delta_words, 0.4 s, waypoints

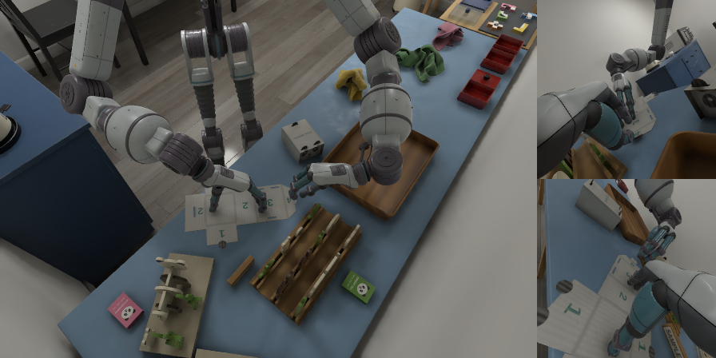R -94 813 447, 2 97 -24, 100 0 8, 119, tips 22 -14 152, 30 131 153, 6 130 155. L 95 783 477, -56 83 -7, 82 56 11, 13, tips 21 -41 153, 30 -75 154, 6 -75 154. Base. Camera 1631, 0 83 56, 100 0 0

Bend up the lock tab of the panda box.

R down 2 tipaway 0t500500501i501500500m500499500 L left 7 down 10 away 1 ccw 1 open 1t500500500i500499500m500500500 B500500500
